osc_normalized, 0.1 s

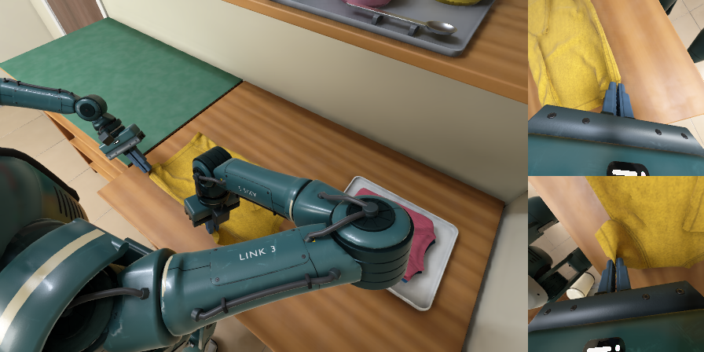R 281 -180 888, -16 10 -98, 86 -48 -19, 4. L 374 118 850, -9 -57 -82, -63 67 -40, 3. Base. Camera 73 -424 1492, 53 26 -81, 43 -90 -1

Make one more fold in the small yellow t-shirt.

[0.041, -0.007, 0.019, 0.006, 0.018, 0.041, 0.88, 0.016, 0.000, 0.008, -0.010, 0.068, 0.088, 0.92, 0.000, 0.000, 0.000]
